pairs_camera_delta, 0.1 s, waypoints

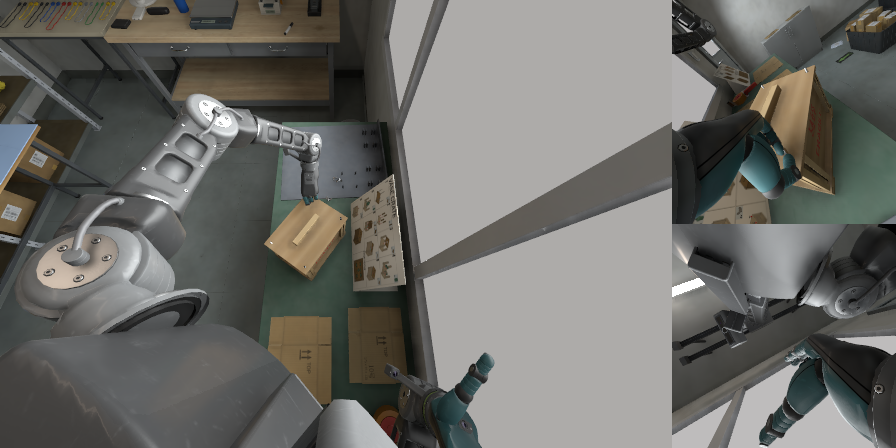R 182 207 248, 33 -83 -45, -31 35 -88, 96, tips 15 -12 123, 21 106 124, 4 106 125, -13 107 122. L -106 -109 906, 1 33 94, -1 -94 33, 0, tips 27 -38 105, 18 -62 109, 7 -44 69, -10 -42 61. Base. Head 45 69. Camera 1013, 0 -36 -93

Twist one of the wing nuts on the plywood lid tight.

R: position x=-1 y=+0 z=+0 rotation rx=-0.7 ry=-0.5 rz=+0.1 thumb thumb_x=+0 thumb_y=+0 thumb_z=+0 index index_x=+0 index_y=+0 index_z=+0 middle middle_x=+0 middle_y=+0 middle_z=+0 ring ring_x=+0 ring_y=+0 ring_z=+0 | L: position x=-2 y=+1 z=+2 rotation rx=-0.3 ry=-2.4 rz=-6.1 grip=+3 thumb thumb_x=-9 thumb_y=+4 thumb_z=+1 index index_x=+0 index_y=+1 index_z=-2 middle middle_x=+0 middle_y=+0 middle_z=+2 ring ring_x=+0 ring_y=+1 ring_z=+4 | base forward=+0 left=+0 turn_left=+0.0 | head pan=-1.0 tilt=-0.1
